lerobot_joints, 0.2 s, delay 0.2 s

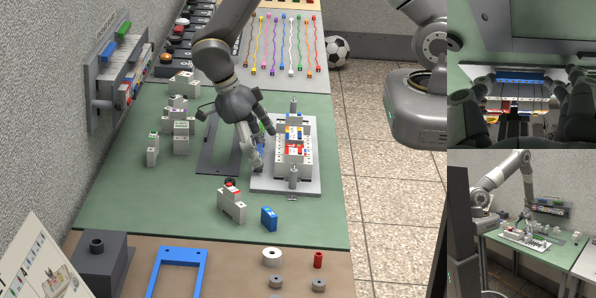R joints 21 44 21 109 -37 67 85, 448 -29 44, -44 -1 -90, 0 -100 1, 93, tips 0 -62 176, 30 94 176, 0 54 178, -30 95 176. Torso joints 822. Camera 417 1530 837, 7 -89 -45, -100 -9 4
{"j1.pos": 20.6, "j2.pos": 44.4, "j3.pos": 21.5, "j4.pos": 109.3, "j5.pos": -37.4, "j6.pos": 67.0, "j7.pos": 84.7, "grip.pos": 61, "thumb_x.pos": 0.0, "thumb_y.pos": -62.3, "thumb_z.pos": 175.9, "index_x.pos": 30.3, "index_y.pos": 94.4, "index_z.pos": 176.2, "middle_x.pos": 0.0, "middle_y.pos": 53.6, "middle_z.pos": 178.1, "ring_x.pos": -30.3, "ring_y.pos": 94.6, "ring_z.pos": 175.8, "t1.pos": 821.7}

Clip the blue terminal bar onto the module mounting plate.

{"j1.pos": 20.0, "j2.pos": 46.6, "j3.pos": 20.6, "j4.pos": 109.1, "j5.pos": -37.4, "j6.pos": 64.7, "j7.pos": 85.8, "grip.pos": 51, "thumb_x.pos": 0.0, "thumb_y.pos": -22.3, "thumb_z.pos": 170.0, "index_x.pos": 30.3, "index_y.pos": 94.8, "index_z.pos": 176.7, "middle_x.pos": 0.0, "middle_y.pos": -0.6, "middle_z.pos": 162.3, "ring_x.pos": -30.3, "ring_y.pos": 95.4, "ring_z.pos": 175.6, "t1.pos": 821.2}
